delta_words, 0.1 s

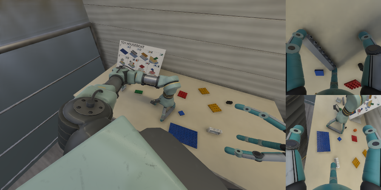R 311 315 116, -58 56 59, 73 2 69, 142, tips 0 -82 147, 71 41 147, -71 41 147. L 140 557 354, 0 100 0, -72 0 69, 138, tips 0 74 150, 69 -35 148, -71 -36 147. Base. Camera 574, 0 75 66, 100 0 0

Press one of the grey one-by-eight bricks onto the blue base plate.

R right 0 L right 1 up 29 tipaway 0 close 15t500499500i487503504m513503504 B500500500
